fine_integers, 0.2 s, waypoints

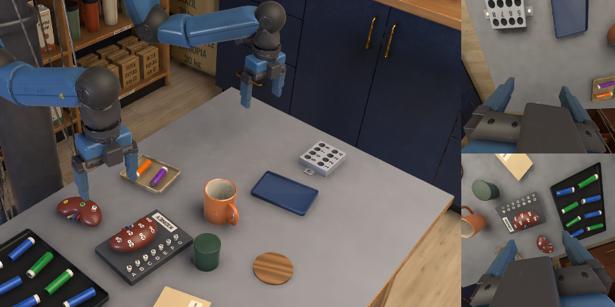R 576 -46 218, 0 0 -100, 0 -100 0, 94. L 444 459 176, 0 0 -100, 0 -100 0, 94. Base. Camera 1377 -391 988, -60 49 -63, 59 80 6
57649,-4641,21830,31408,4,-44,9400,44386,45932,17586,31412,2,-23,9400,0,0,0

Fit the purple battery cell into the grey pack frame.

57594,-4697,20096,31415,1,-2,9400,44331,45876,15750,31415,1,-4,9400,-13,-8,-3
